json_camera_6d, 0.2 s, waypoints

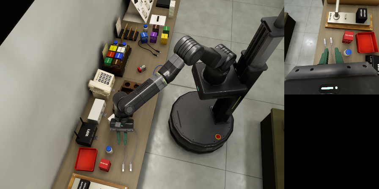R -99 237 1144, -3 92 38, -100 -4 2, 19. Base. Camera 1253, 0 -53 -85
{"arm": {"position": [-0.099, 0.237, 1.144], "rotation": [-0.036, 0.378, -0.925, -0.999, -0.041, 0.023], "gripper": 0.019}, "base": [0.000, 0.000, 0.000]}

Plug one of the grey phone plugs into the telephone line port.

{"arm": {"position": [-0.100, 0.250, 1.149], "rotation": [-0.030, 0.391, -0.920, -0.999, -0.033, 0.018], "gripper": 0.019}, "base": [0.000, 0.000, 0.000]}
